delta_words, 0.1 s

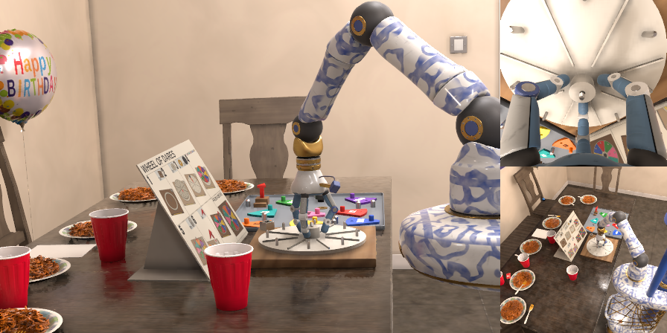R 125 475 1930, 0 100 0, -99 0 -15, 50, tips 0 -33 146, 28 16 146, -29 16 147. Base. Camera 1292, -1 16 99, 100 5 0

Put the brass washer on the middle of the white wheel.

R up 2 open 1t500500500i500500500m499500500 B500500500
